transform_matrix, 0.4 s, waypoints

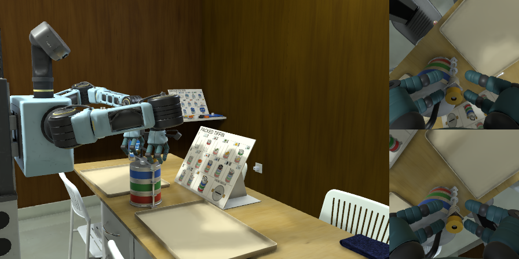R 437 -65 179, 1 0 -100, -69 -72 -1, 30, tips 19 -23 109, 19 23 109, -19 23 109, -19 -23 109. L 414 116 177, 0 0 -100, 69 72 0, 30, tips 19 23 109, 19 -23 109, -19 -23 109, -19 24 109. Base. Camera -167 -1255 524, 54 83 -16, 84 -54 1
right matrix: 0.722 -0.692 0.007 0.437 -0.692 -0.722 0.001 -0.065 0.004 -0.006 -1.000 0.179; gripper: 0.030; thumb: 0.019 -0.023 0.109; index: 0.019 0.023 0.109; middle: -0.019 0.023 0.109; ring: -0.019 -0.023 0.109
left matrix: -0.721 0.693 0.002 0.414 0.693 0.721 0.001 0.116 0.000 0.002 -1.000 0.177; gripper: 0.030; thumb: 0.019 0.023 0.109; index: 0.019 -0.023 0.109; middle: -0.019 -0.023 0.109; ring: -0.019 0.024 0.109
base: 0.000 0.000 0.000

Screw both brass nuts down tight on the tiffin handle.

right matrix: 0.697 -0.717 0.003 0.436 -0.717 -0.697 0.000 -0.065 0.002 -0.002 -1.000 0.179; gripper: 0.021; thumb: 0.019 -0.018 0.109; index: 0.019 0.018 0.109; middle: -0.019 0.018 0.109; ring: -0.019 -0.018 0.109
left matrix: -0.690 0.724 0.000 0.414 0.724 0.690 0.001 0.116 0.001 0.000 -1.000 0.178; gripper: 0.020; thumb: 0.019 0.018 0.109; index: 0.019 -0.018 0.109; middle: -0.019 -0.018 0.109; ring: -0.019 0.019 0.109
